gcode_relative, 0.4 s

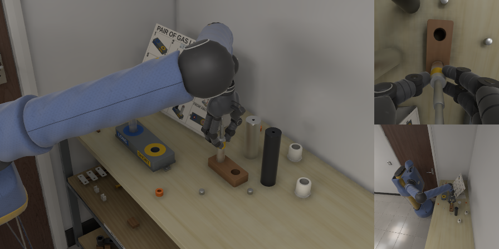R 756 -329 117, 0 1 -100, -100 5 0, 17, tips 0 -21 177, 15 18 178, -15 19 178. Base. Camera -178 -1323 1114, 51 64 -57, 78 -62 0

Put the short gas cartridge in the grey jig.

G91 G1 X-0.9 Y1.5 Z34.5 A0.0 B0.0 C0.0 S2.2
M100 (thumb) 0.0 2.2 -0.9
M100 (middle) 0.0 -1.8 -0.3
